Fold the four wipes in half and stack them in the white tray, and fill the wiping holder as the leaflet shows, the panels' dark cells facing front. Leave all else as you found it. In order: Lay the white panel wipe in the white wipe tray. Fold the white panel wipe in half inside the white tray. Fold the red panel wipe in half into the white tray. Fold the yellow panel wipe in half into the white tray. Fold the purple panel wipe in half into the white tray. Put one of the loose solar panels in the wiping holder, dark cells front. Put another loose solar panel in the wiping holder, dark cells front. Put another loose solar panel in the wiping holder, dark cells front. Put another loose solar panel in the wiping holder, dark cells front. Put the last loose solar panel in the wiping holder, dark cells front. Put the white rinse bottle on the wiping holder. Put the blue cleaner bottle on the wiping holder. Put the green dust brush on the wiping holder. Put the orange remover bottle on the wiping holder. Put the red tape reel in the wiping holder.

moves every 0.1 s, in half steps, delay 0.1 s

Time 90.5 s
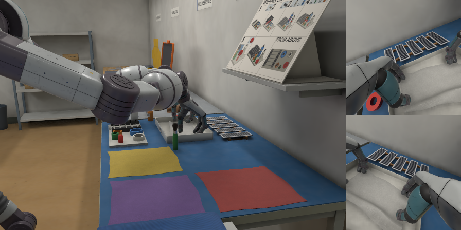C514 R517602592477595520596520519051t521522653i530593655m506594655e459540469 L511602645485595472404480481050t521478653i530407654m506407654e381560644

L508502499
hold
R500506497m499501501
hold
hold
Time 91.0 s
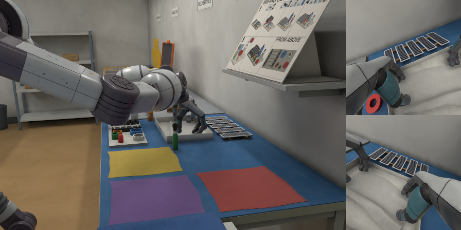C514 R516602591476595520596520519050t521522653i530593655m506593654e459540468 L512602645485595472404480481050t521478653i530407654m506407654e383560643

hold
R500502500 L502500501m500498501
R500496500 L502494501
R500488500e505488497 L502484501
R501476498 L500474500m500499500
R501466498m500499499 L500466500m500501499
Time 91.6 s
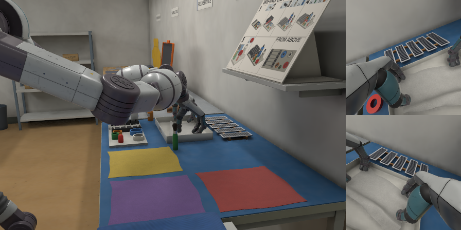C514 R516601591476595519596520519051t521522653i530593655m505595655e459540468 L512601645485595472404480481051t521478653i530407654m506405655e383560644

R500466500 L498466499
R499472502 L500470500
R500478500 L500480500
hold
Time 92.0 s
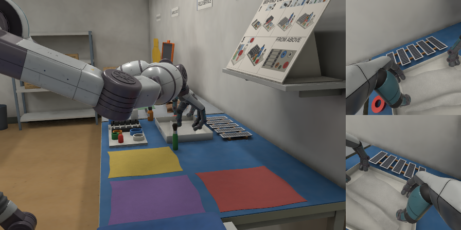C514 R516593591476595520596520519050t521522653i530593655m505593654e461536467 L512593645485595472404480481051t521478653i530407654m506406654e384557645

R502496501
L500500500
hold
R498500499
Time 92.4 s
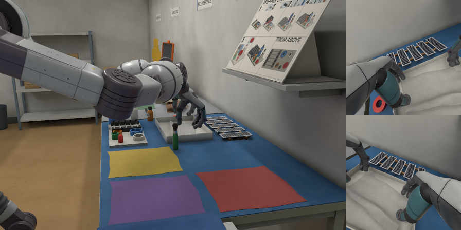C514 R516592591476595519596521519050t521522653i530593655m505593654e461536467 L512592645485595472404480481051t521478653i530407654m506406654e384557645

R495506496 L498504499
R492512494 L498510496
R489518491 L498518490
R487520487 L497524487
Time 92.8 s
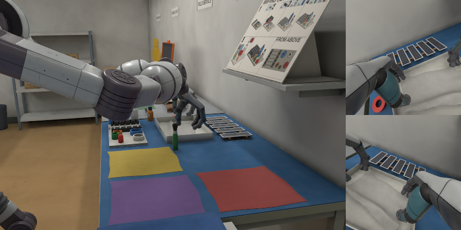C514 R515593590476595519596521519050t521522653i530593655m505593654e461537466 L512593644485595472404480481051t521478653i530407654m506406654e383558645

R484524485 L497526487
R483524486e496510479 L497526487
R485520490 L496522489
R491516492 L496518492
